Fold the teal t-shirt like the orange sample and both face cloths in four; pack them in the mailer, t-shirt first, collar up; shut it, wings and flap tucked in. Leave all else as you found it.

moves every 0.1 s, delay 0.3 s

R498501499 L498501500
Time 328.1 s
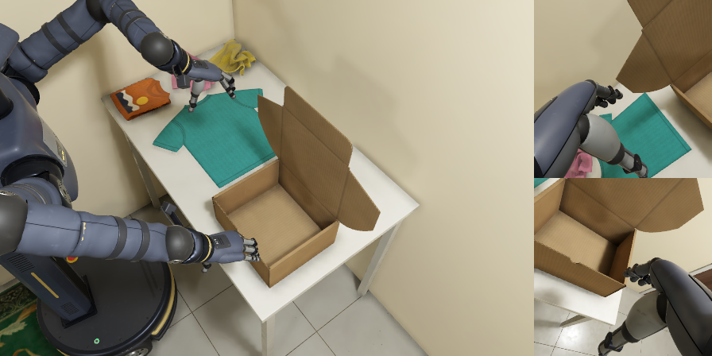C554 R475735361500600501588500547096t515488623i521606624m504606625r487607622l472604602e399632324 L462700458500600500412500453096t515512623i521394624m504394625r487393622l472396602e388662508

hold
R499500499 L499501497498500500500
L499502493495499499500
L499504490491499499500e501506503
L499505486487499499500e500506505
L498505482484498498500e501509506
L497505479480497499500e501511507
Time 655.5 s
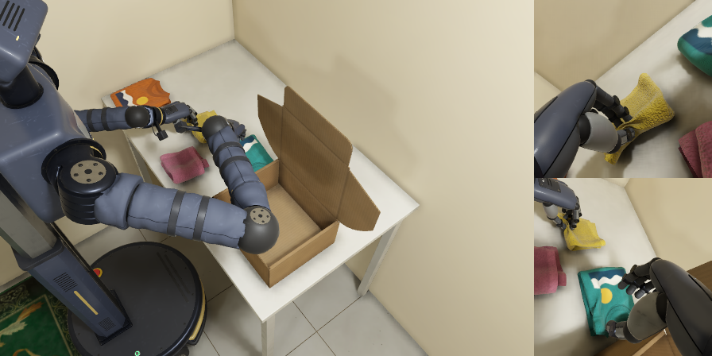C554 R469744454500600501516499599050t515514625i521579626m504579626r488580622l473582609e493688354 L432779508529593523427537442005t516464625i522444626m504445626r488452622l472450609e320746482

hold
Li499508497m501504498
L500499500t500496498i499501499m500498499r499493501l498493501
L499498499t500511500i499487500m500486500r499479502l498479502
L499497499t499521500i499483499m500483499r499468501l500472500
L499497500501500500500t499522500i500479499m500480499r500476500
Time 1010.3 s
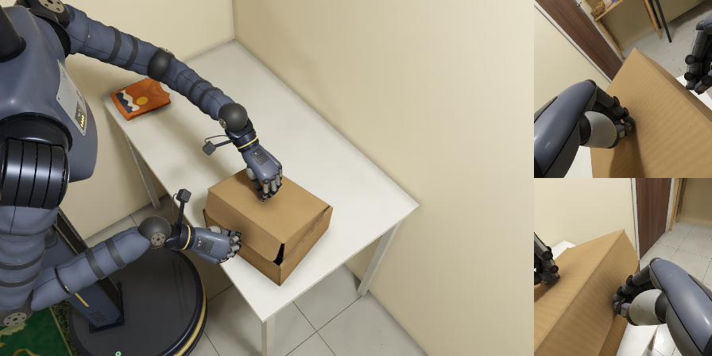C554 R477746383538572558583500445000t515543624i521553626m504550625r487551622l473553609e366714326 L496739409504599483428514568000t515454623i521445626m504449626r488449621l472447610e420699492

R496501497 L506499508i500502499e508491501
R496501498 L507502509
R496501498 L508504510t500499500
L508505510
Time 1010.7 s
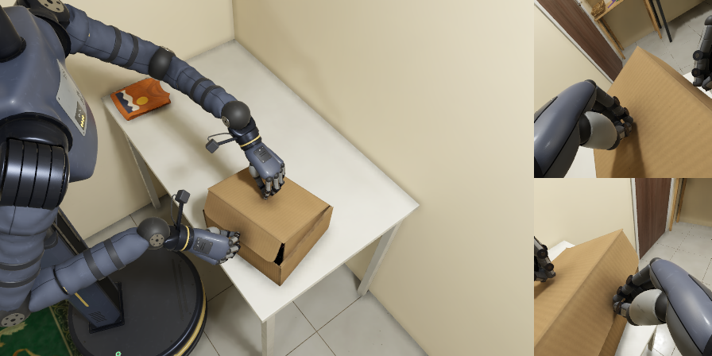C554 R477746382538572558583500445000t515543624i521553626m504550625r487551622l473553609e366713325 L498739411504599483428514568000t515455622i521445626m504450625r488449621l472447610e421698492

L508506511
L508507511
L508508510
L507509510
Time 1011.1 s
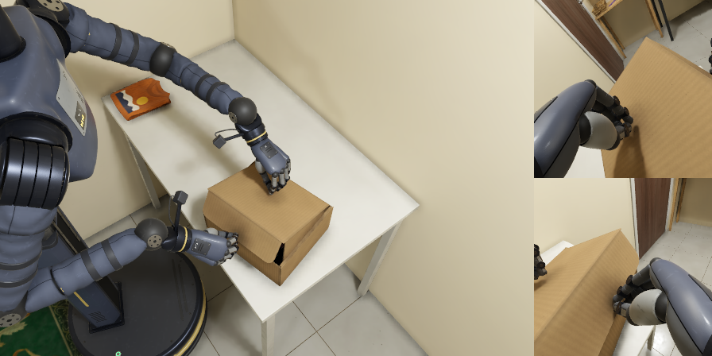C554 R476746381538572558583500445000t515543624i521553626m504550625r487551622l473553609e364712325 L502740416504599483428514568000t515455622i522445626m504450625r488449621l472447610e422696494

L507508509t499499500
L506508508
L505508506i500502499
L504508505
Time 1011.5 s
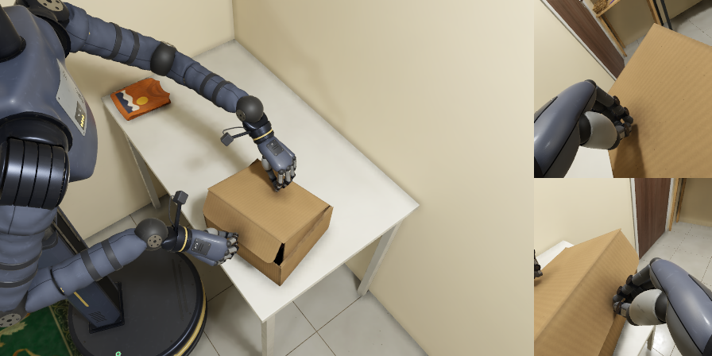C554 R476746381538572558583500445000t515543624i521553626m504550625r487551622l473553609e364712325 L506744420503599483428514568000t515455622i522445626m504450625r488449621l472447610e422695494

L503507504
L501504502
hold
hold
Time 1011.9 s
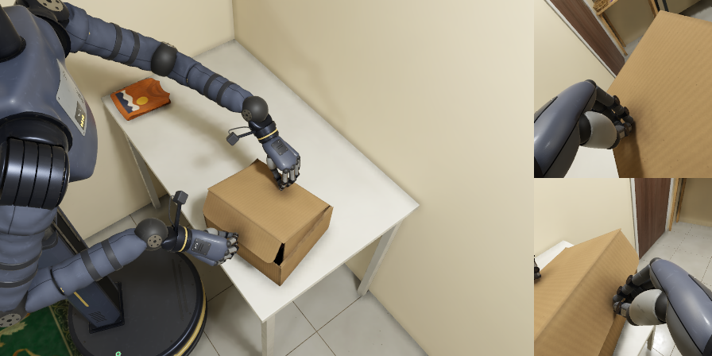C554 R476746381538572558583500445000t515543624i521553626m504550625r487551622l473553609e364712325 L509747423503599483428514568000t514455623i522445625m504450625r488449621l472447610e423695493

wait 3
Li499503499
hold
hold
L498502499
R500502501
R502501503
R503501504
R503502504
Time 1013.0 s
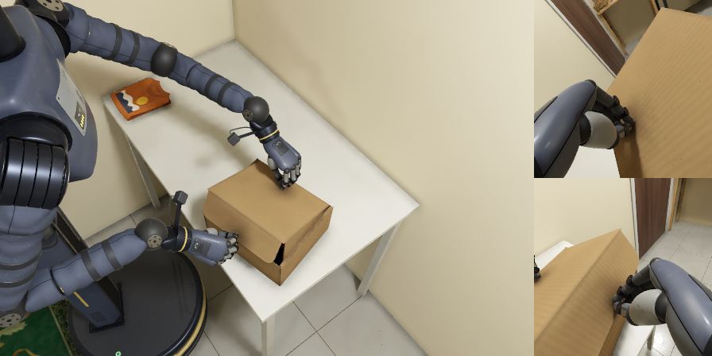C554 R476746381538572558583500445000t515543624i521553626m504550625r487551622l473553609e364712325 L509748424504599483428514568000t514455623i521446625m504450625r488449621l472447610e423695493

R503503504 Li500502500
R503503504501501499500
R502503504
R502503503
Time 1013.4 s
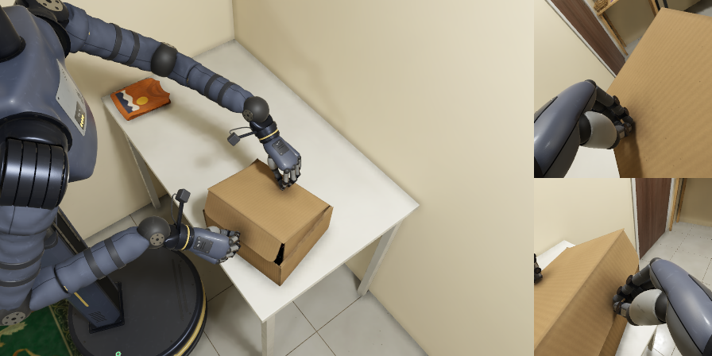C554 R477746382538572558583500445000t515543624i521553625m504550625r487551622l473553609e366713326 L509748424504599483428514568000t514455623i521446625m504450625r488449621l472447610e423695493

R503503503i500498499
R503503503e518507499
R503502504e519507495
R502502504e519507496
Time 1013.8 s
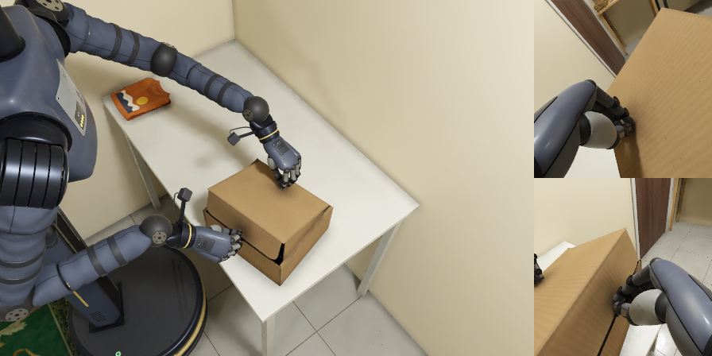C554 R478747384539571558583500444000t515543624i521553626m504550625r487551622l473553609e366714328 L509747424504599483428514568000t514455623i521446626m504450625r488449621l472447610e423695493

R502502503501499499500e517506498
R501502502e515505499
Re513505501 L498503499
R500501501500500500500
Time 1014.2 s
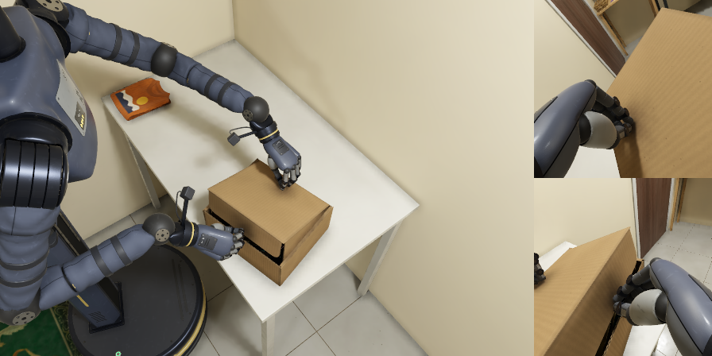C554 R479748386539571558583500444000t515543624i521553625m504550625r487551622l473553609e369715326 L509747424504599483428514568000t514455623i521446626m504450625r488449621l472447610e423695493

hold
hold
R500503500 Li500501499
R499505500 L497504498
R499506500
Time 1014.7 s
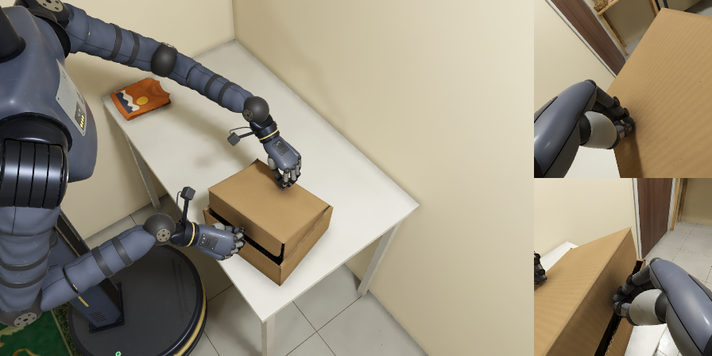C554 R480748386539571559583500444000t515543624i521553625m504550625r487551622l473553609e370716326 L509747424504599483428514568000t514455623i521446626m504450625r488449621l472447610e423695493

R499506500i500499500 L497504498i500501500
R499506499 L497504498
R499506499
R499506499 L497504498
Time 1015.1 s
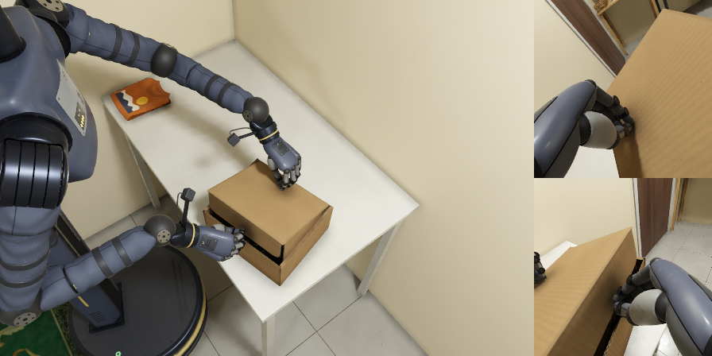C554 R480749386539571559583500444000t515543624i521553625m504550625r487551622l473553609e370715326 L509748424504599483428514568000t514455623i521446625m504450625r488449621l472447610e423696493

R499506499 L497504498
R499506499 L497504498
R499505499i500499499 L497504498t499499500
R499506499 L497504498
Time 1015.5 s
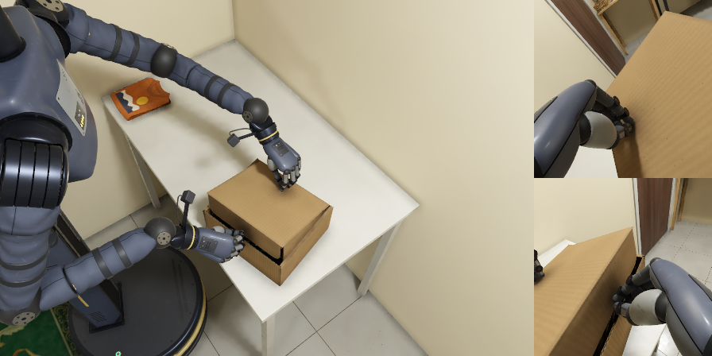C554 R479751385539571559583500444000t515543624i521553625m504550625r487551622l473553609e369715326 L509748423504599483428514568000t514455623i521446625m504450625r488449621l472447610e423696493

R499506500
hold
hold
R500501500i500498500
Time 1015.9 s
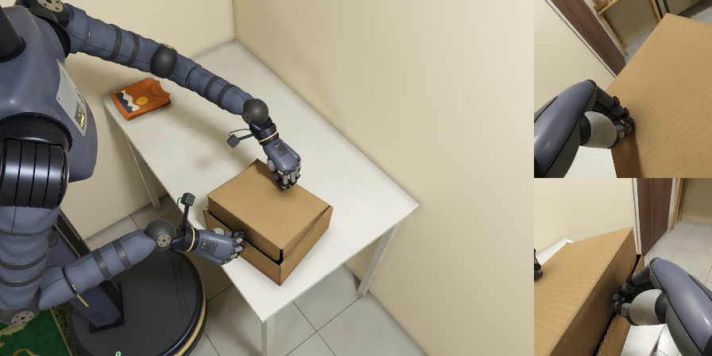C554 R479753385539571559583500444000t515543624i521553625m504550625r487551622l473553609e369715327 L509749423504599483428514568000t514455623i521446625m504450625r488449621l472447610e423696492

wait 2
L497504498
R499501499 Lt499500499
R497500496 L497505498
R495498493500499500500 L496506498
R495497490500498500500 L496506498
R496497487500498500500 L496506498
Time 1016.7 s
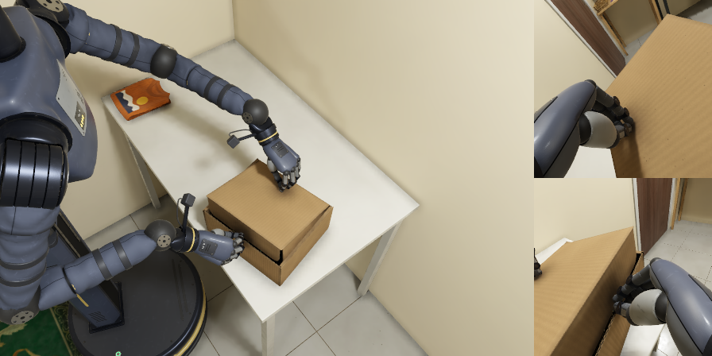C554 R479754385539571559583500444000t515543624i521553626m504550625r487551622l473553609e368715327 L509749423504598483428515568000t514455623i521447625m504450625r488449621l472447610e423696492

R497496486500497500500e513495478 L496506498
R498494486500496500500e517494475 L496506498
R500493484500496500500e518494474
R502492484500496500500e519493475
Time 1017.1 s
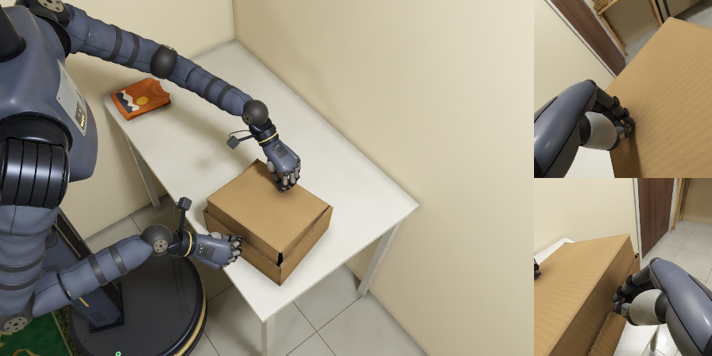C554 R477752381538571559584500446000t515543624i521553626m504550625r487551622l473553609e368713322 L509750423504598483428515568000t514456623i521447625m504450625r488449621l472447610e423696492

R502492485500496500500e521492475
R503492484500496500500e521491475
R503491485500496500500e522491476
R504491486500497500500e522490479
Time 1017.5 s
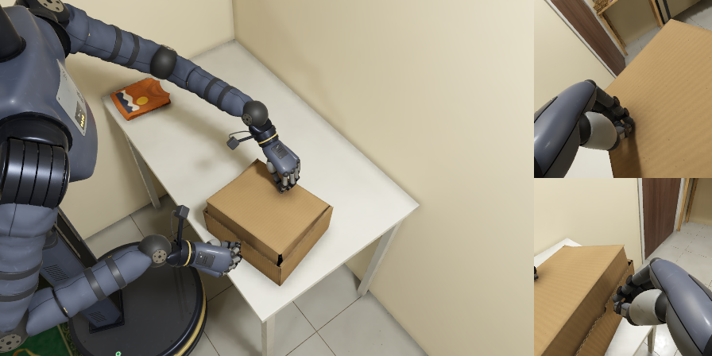C554 R477749375534571562587500451000t515543624i521553626m504550625r487551622l473553609e371708310 L509750423504598483428515568000t514456622i521447625m504450625r488449621l472447610e422697492

R504493487501497500500e521491482
R504494490e519493485
R502497494500499500500
hold
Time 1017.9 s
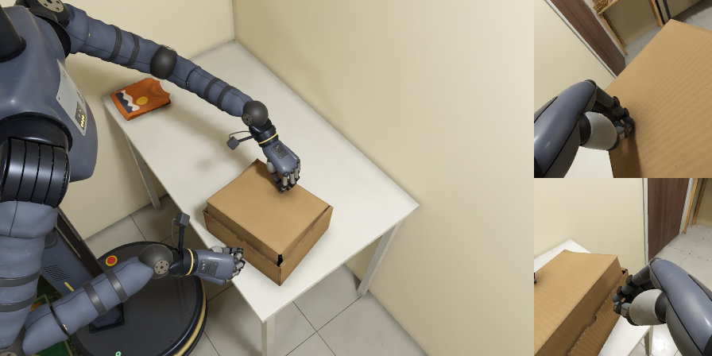C554 R479745370531571563590500456000t515543624i521553626m504550625r487551622l473553609e376702300 L509750423504598483428515568000t514456622i521447625m504450625r488449621l472447610e422697492

hold
hold
L494498495502500500500
L491492492503500499500
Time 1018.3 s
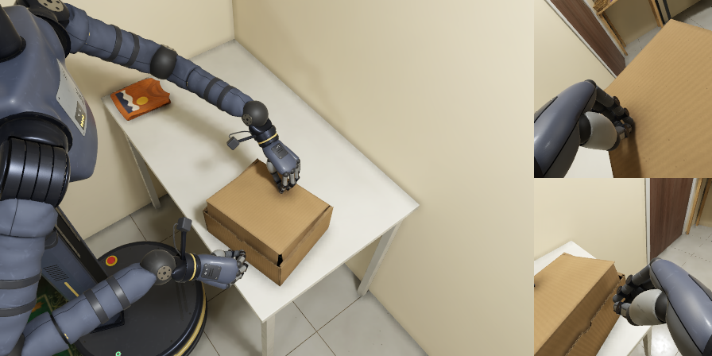C554 R481742367529571564591500458000t515543624i521553626m504550625r487551622l473553609e378699295 L509750423504598483428515568000t514456622i521447625m504450625r488449621l472447610e422697492

L490488489502500498500
L488487488502500498500t499499500
L485489485502500498500
R498501499 L483491482i500502499
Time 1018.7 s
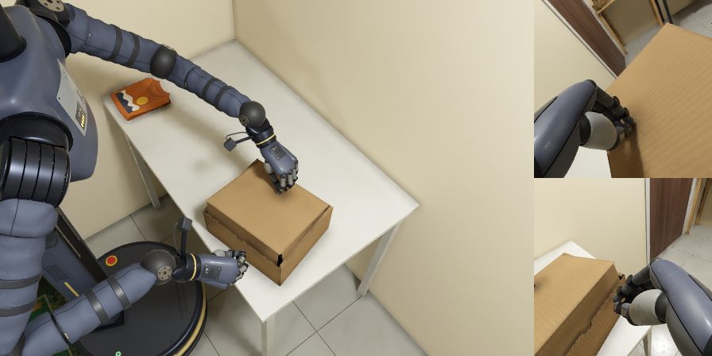C554 R481742367529571564591500458000t515543624i521553626m504550625r487551622l473553609e378699296 L507748421505599486428514568000t514456622i521446626m504450625r488449621l472447610e422697492

L482492478501500499500
L481493476502500499500
L480496476502500498500
L480498477
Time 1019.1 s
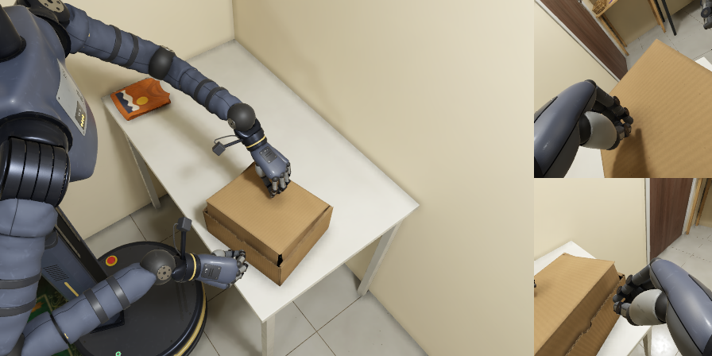C554 R481742367529571564591500458000t515543624i521553626m504550625r487551622l473553609e378699296 L501744414507599487428514568000t514456623i522446625m504450625r488449621l472447610e421698492

L481500479501500499500
L484501482
L487503485e504501492
L489505487
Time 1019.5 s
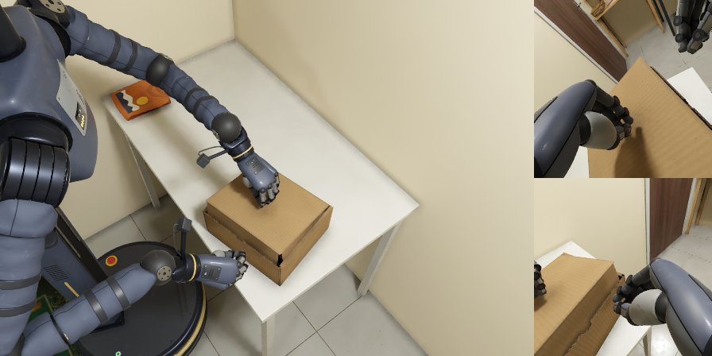C554 R481742367529571564591500458000t515543624i521553626m504550625r487551622l473553609e378699296 L493742404510599489428514568000t514456623i522446625m504450625r488449621l472447610e419701489

L492505492
L495505497
L497507499
L497509498
